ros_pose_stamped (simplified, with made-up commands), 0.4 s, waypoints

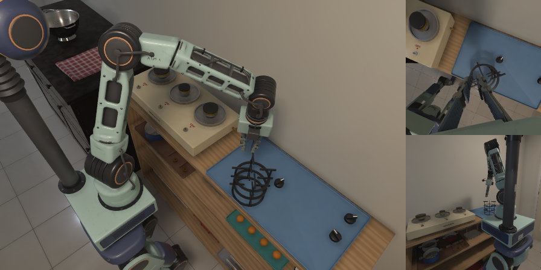R 432 -195 250, 14 11 -98, 61 -79 -1, 18. Base. Camera -72 -527 980, 43 49 -76, 75 -66 1
pose: {position: {x: 0.4316, y: -0.1951, z: 0.2496}, orientation: {x: -0.943, y: -0.319, z: -0.083, w: 0.032}}
gripper: {position: 0.0182}
base: {forward: 0.0000, left: 0.0000, turn_left: 0.000}

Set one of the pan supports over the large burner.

pose: {position: {x: 0.4071, y: -0.2587, z: 0.2281}, orientation: {x: -0.922, y: -0.375, z: -0.091, w: 0.040}}
base: {forward: 0.0000, left: -0.0002, turn_left: 0.000}
